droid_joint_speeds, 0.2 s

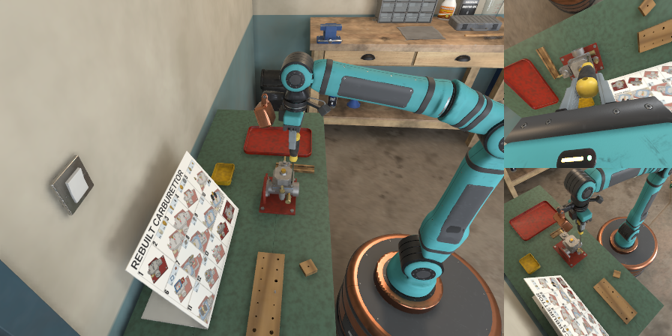R joints -12 -8 89 0 98 3, 556 103 292, 0 0 -100, -14 99 1, 31. Camera 338 846 871, 33 -67 -66, -91 -41 -4

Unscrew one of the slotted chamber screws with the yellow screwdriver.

[0.00, -0.01, 0.02, 0.00, -0.02, 0.90, 0.80]
